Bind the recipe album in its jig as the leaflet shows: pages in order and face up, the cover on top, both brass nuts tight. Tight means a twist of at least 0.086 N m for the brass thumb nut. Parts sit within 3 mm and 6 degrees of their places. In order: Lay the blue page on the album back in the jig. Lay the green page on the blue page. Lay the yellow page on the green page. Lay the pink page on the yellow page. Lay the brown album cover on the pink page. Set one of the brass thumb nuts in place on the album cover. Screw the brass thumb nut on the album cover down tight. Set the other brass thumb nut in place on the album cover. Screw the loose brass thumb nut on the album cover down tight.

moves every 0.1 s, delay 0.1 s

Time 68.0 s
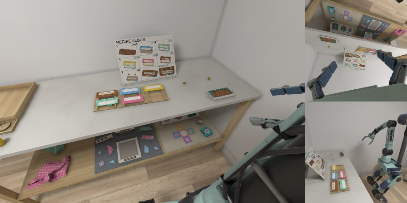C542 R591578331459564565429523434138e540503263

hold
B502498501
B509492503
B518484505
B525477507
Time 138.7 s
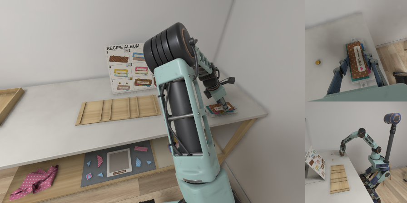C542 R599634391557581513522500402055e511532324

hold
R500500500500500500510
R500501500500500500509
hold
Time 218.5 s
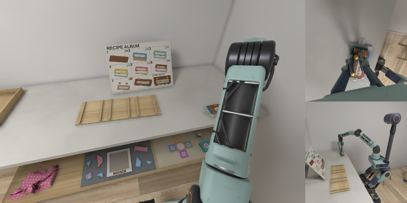C542 R610634396499600500553500415017e559539329

R502502500500558500500
R502502500500558500500
R502502500499557500500
R502502500499557500500
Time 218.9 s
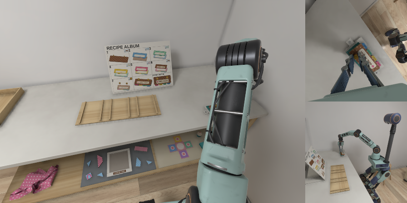C542 R610634396499600500469500405016e555541331

R502502500499558499500
R502502500499558499500e487508509
R502502500499557500500
R502502500499557500500
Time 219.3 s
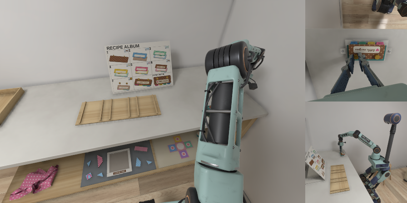C542 R610634396500600500412500452016e550543335

R502502500499555499500
R502502500499545499500
R502502500500532500510
R502502500500518500500
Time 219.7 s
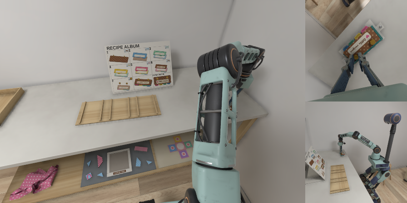C542 R610634396500600500406500533016e547546337

hold
hold
R500500499500496500500
R500500500500476500500
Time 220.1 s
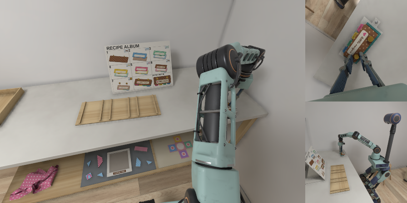C542 R610634396500600500410500543027e546547338

R500499500500455499500
R500499500501445499500
R499500500500444500500
R500500500500444500500
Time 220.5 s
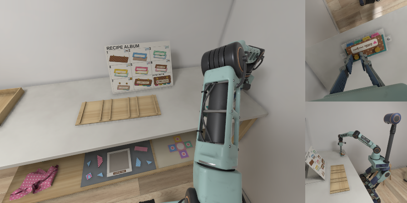C542 R610634396500600500401500488027e549544336

R500500500500444500500e507495495
R500499499500444500500
R499500500501444500500
R500500500501444500500
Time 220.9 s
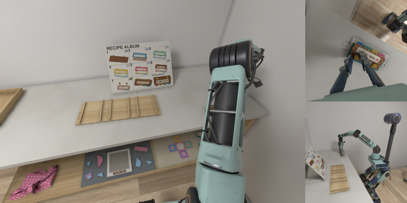C542 R610634396500600500444500417027e552542333

R500500500500444500500
R500499500500444500500
R500500500500444500500
R500500500500444500500
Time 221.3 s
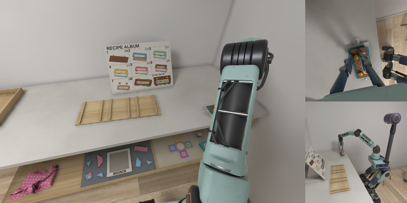C542 R610634396500600500535500406027e557540330

R499500500500446500500
R500499500500456500500
R500499500500468500500
R499500500500483500500
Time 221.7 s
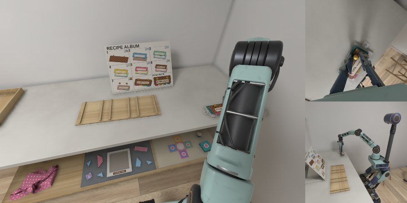C542 R610634396500600500588500453027e561538327

hold
hold
hold
R500500500500500500482
hold
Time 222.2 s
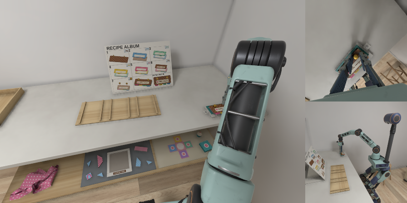C542 R610634396500600500592500461026e561538327

hold
R501500500
hold
hold
